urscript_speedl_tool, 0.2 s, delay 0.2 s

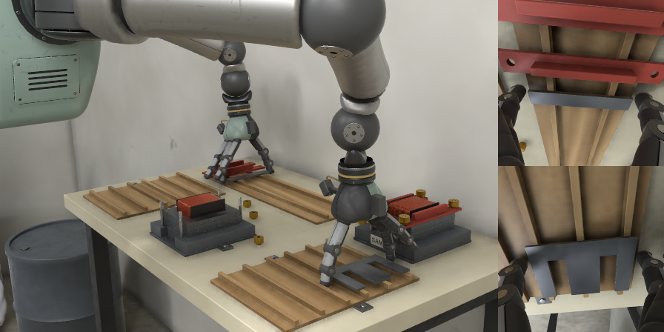R 171 450 991, 4 100 -1, 83 -3 56, 126, tips 0 -74 145, 23 103 129, 0 72 147, -23 102 129. L -21 453 1575, 9 98 -15, 82 1 57, 126, tips 0 74 145, 23 -102 130, 0 -72 147, -23 -101 131. Base. Camera 470, -1 27 96, 100 3 0

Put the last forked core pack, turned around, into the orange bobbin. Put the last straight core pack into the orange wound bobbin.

speedl(in_tool([0.000, 0.000, 0.000, 0.00, 0.00, 0.00]), a=5) # right
rq_move(49) # right
set_thumb([0.000, 0.020, 0.006]) # right
set_index([0.000, 0.000, 0.000]) # right
set_middle([0.000, -0.001, 0.011]) # right
set_ring([0.000, 0.000, 0.000]) # right
speedl(in_tool([0.000, 0.000, 0.000, 0.00, 0.00, 0.00]), a=5) # left
rq_move(50) # left
set_thumb([0.000, -0.002, 0.002]) # left
set_index([0.000, 0.000, 0.000]) # left
set_middle([0.000, 0.003, 0.001]) # left
set_ring([0.000, 0.000, 0.000]) # left
set_base([0.000, 0.000, 0.00])
